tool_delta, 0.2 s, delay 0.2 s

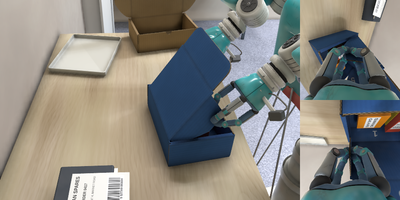R 103 439 727, -73 67 -12, -36 -53 -77, 2, tips 0 -7 123, 8 0 122, 0 8 123, -7 0 123. L 147 446 515, -73 68 -12, -34 -50 -79, 1, tips 0 7 122, 8 0 123, 0 -7 123, -8 0 123. Base. Camera 573, 0 61 79, 100 0 0

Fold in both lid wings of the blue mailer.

R500500500500500500498t500518488i479499486m500476484r522499484 L500500500500500500509t500505500i505500499m500495500r495500500 B500500500
